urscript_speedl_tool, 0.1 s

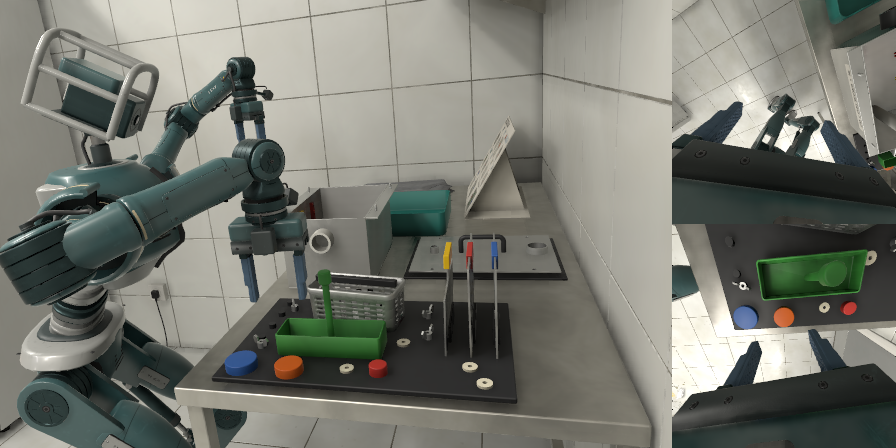R -124 313 746, 0 100 0, 99 0 -11, 66. L -253 162 1449, 0 100 0, 59 0 -81, 110. Base. Camera 464, -3 27 96, 99 10 0

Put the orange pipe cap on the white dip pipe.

speedl(in_tool([0.005, -0.005, 0.186, 0.00, 0.00, 0.00]), a=5) # right
rq_move(101) # right
speedl(in_tool([0.000, 0.000, 0.000, 0.00, 0.00, 0.00]), a=5) # left
rq_move(0) # left
set_base([0.000, 0.000, 0.00])
